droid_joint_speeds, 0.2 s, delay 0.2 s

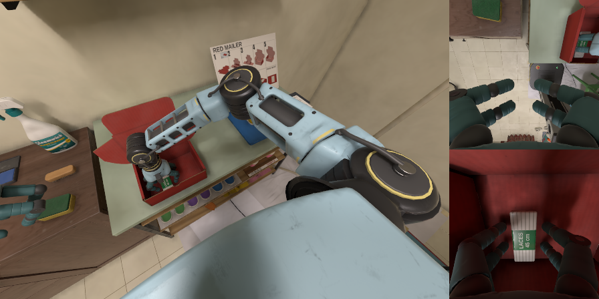R joints 88 5 -113 84 -89 65 -10, 431 66 19, 0 0 -100, -2 -100 0, 54, tips 19 -35 131, 19 35 131, -19 35 131, -19 -35 131. L joints 136 73 -120 128 -72 95 -38, 367 304 245, 0 0 -100, -1 -100 0, 25, tips 19 20 110, 19 -20 109, -19 -20 109, -19 20 109. Torso joints 703. Base. Head -32 56. Camera 119 2 581, 47 -32 -82, -53 -85 3

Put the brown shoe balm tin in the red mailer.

[0.39, 0.40, 0.25, 0.52, 0.22, 0.30, 0.05, 0.53, 0.000, 0.000, 0.000, 0.000, 0.000, 0.000, 0.000, 0.000, 0.000, 0.000, 0.000, 0.000, 0.00, 0.00, 0.00, 0.00, 0.00, 0.00, 0.00, 0.78, 0.000, 0.000, 0.000, 0.000, 0.000, 0.000, 0.000, 0.000, 0.000, 0.000, 0.000, 0.000, 0.000, 0.000, 0.000, 0.00, 0.00, 0.00]
